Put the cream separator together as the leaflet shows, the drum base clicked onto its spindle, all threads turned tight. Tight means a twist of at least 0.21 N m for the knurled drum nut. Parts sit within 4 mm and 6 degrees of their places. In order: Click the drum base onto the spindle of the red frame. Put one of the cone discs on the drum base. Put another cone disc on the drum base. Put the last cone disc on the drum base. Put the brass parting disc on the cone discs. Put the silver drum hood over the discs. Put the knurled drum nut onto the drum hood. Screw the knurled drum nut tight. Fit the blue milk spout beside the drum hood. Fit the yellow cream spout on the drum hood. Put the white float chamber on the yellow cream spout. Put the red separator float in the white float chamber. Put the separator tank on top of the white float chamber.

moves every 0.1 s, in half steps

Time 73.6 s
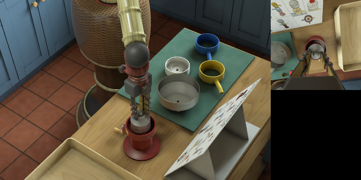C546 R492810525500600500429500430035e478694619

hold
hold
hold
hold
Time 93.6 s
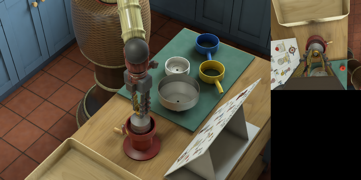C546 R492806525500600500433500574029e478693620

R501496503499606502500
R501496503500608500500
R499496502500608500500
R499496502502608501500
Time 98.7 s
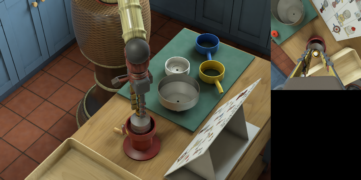C546 R492806524499600500535500406035e478693620

hold
hold
hold
hold
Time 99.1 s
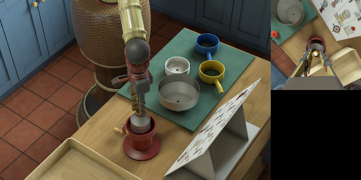C546 R492806524499600500534500406029e478693619

hold
hold
R501496504498506499500
R501496504500542500500
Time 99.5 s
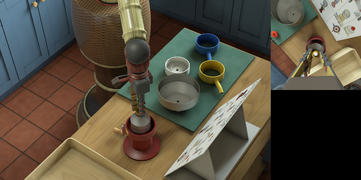C546 R492806524500600500533500406029e478693620

R501496504500582500500
R501496504500604500500
R501496504500608500500
R501496504500608500500
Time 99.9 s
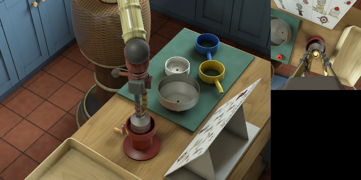C546 R492806524500600500466500406029e478693620

R501496504500608500500
R501496503500608500500
R501496503502608501500
R501496503502608501500
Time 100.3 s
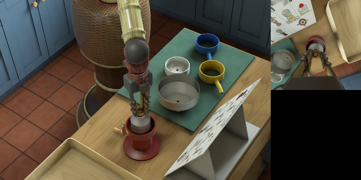C546 R492806525500600501406500467029e478694619

R501496503499606502500
R501496503499606502500
R501496503500608500500
R501496503500608500500
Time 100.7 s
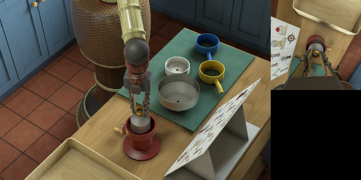C546 R492807525500600501406500534029e478694619

R501496503499608502500
R501496503499608502500
R501496503499608502500
R501496503499608502500
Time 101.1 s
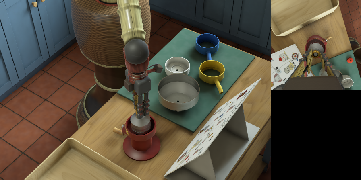C546 R492807525501600500457500590029e478693620

R499496502500606500500
R499496502500606500500
R499496502500608500500
R499496502502608501500
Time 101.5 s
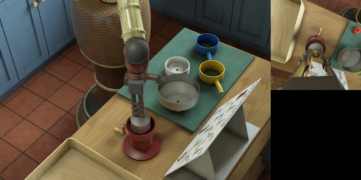C546 R492807525501600500533500594029e478693620

R499496502502608501500
R499496502502608501500
R499496502500600500513
R499496502500564500500
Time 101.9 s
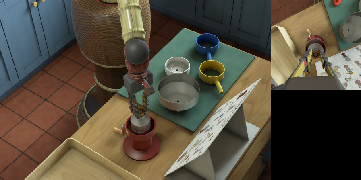C546 R492807525500600500590500545029e478693620

hold
R499496504500504500500
hold
hold
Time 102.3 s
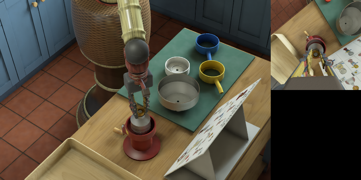C546 R492807524500600500594500534029e478693620

hold
hold
hold
hold
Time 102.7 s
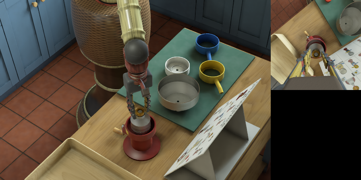C546 R492807525501600500594500535042e478693620

hold
R501496503
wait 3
R501496504500456500500
R501496504500412500500
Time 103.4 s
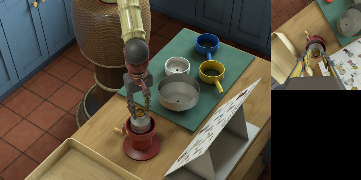C546 R492807525500600500585500553042e478693619

R501496503500394500500
R499496502498394499500
R499496502498394499500
R499496504500392500500
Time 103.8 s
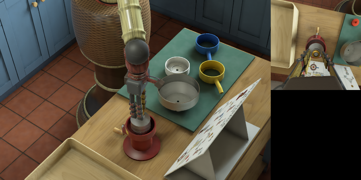C546 R492807524500600500532500595042e478693620

R501496504500392500500
R501496504501392498500
R499496504501392498500
R499496502500394500500
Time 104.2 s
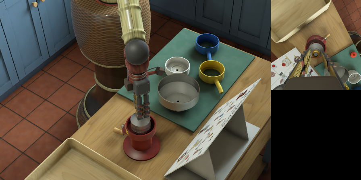C546 R492807525500600501455500589042e478694619

R499496502498394499500
R501496503498392499500
R499496504500392500500
R501496504500392500500
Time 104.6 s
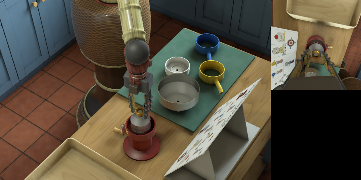C546 R492807525500600500405500532042e478694619

R501496503500394500500
R501496503500394500500
R499496504501392498500
R499496504501392498500
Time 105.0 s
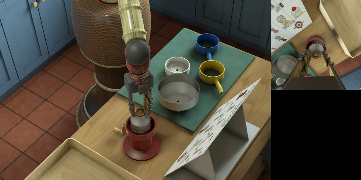C546 R492807525500600501410500455042e478694619

R499494502498392499500
R501494503498392499500
R501496504500394500500
R499496504500394500500
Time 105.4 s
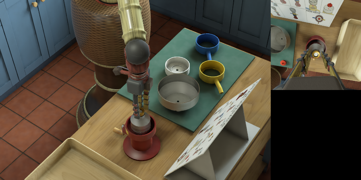C546 R492807525500600500468500405042e478694619

R499496502500392500500
R499496502498392499500
R501496504499394497500
R501496504501394498500
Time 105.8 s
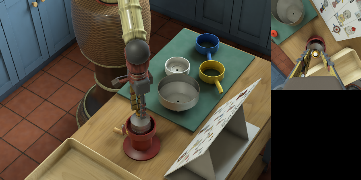C546 R492807524500600500544500410042e478693620

R501496504500392500500
R501496503500400500500
R501496503498436499500
hold
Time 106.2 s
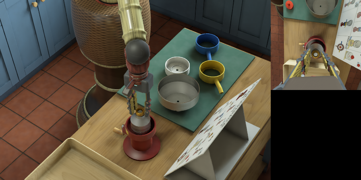C546 R492807524500600500590500457042e478694620

R499496504500496500500
R499494504500500500460
R499496504500500500460
R499496504500500500460
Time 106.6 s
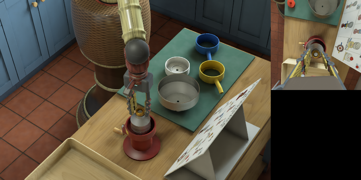C546 R492807525500600500591500458042e478693620

hold
hold
R501496503500502500462
hold
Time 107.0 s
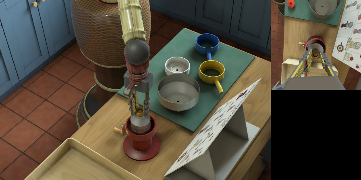C546 R492807524500600500591500458030e478694620

hold
hold
hold
R499496504500506500500
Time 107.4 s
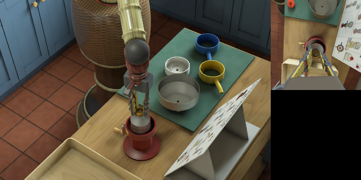C546 R492807524500600500591500457029e478694619

R499496504500546500500
R499496504499588502500
R501496504499610502500
R501496504499614502500
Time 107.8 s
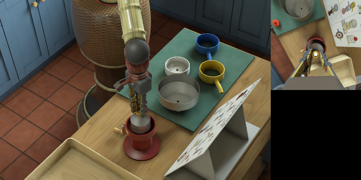C546 R492807524500600500548500412029e478693620

R501496504500614500500
R501496504502614501500
R501496504502614501500
R501496504502614501500
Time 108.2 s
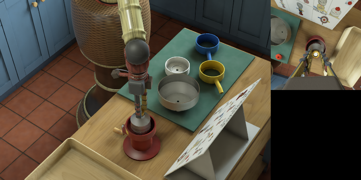C546 R492807524500600500468500405029e478693620

R501496504502614501500
R501496503500614500500
R501494503500616500500
R501494503500616500500
